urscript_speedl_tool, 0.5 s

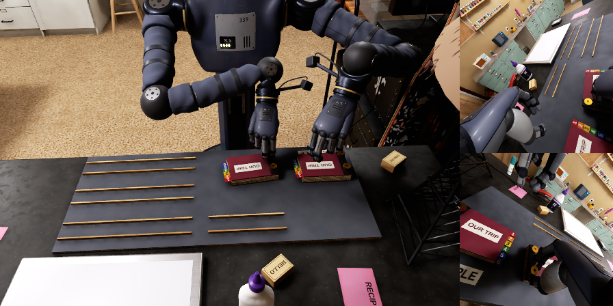R 87 676 740, 0 100 0, -17 0 -99, 12, tips 15 32 124, 24 60 125, 6 60 125, -10 41 61, -21 40 55. L 196 571 624, 0 100 0, 58 0 81, 26, tips 15 -27 124, 23 -67 125, 6 -68 125, -10 -40 66, -21 -39 60. Base. Camera 1491, -2 68 74, 100 4 0

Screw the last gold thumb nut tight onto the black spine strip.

speedl(in_tool([0.001, 0.001, 0.000, -0.01, 0.01, 0.01]), a=5) # right
rq_move(214) # right
set_thumb([-0.002, -0.017, 0.003]) # right
set_index([0.002, 0.013, 0.002]) # right
set_middle([0.000, 0.013, 0.002]) # right
set_ring([0.000, 0.001, 0.001]) # right
set_little([-0.002, -0.001, 0.000]) # right
speedl(in_tool([0.000, 0.000, 0.000, 0.00, 0.00, 0.00]), a=5) # left
rq_move(205) # left
set_thumb([0.000, -0.013, -0.002]) # left
set_index([0.000, 0.008, -0.002]) # left
set_middle([0.000, 0.007, -0.002]) # left
set_ring([0.000, 0.000, 0.000]) # left
set_little([0.000, 0.000, 0.000]) # left
set_base([0.000, 0.000, 0.000])
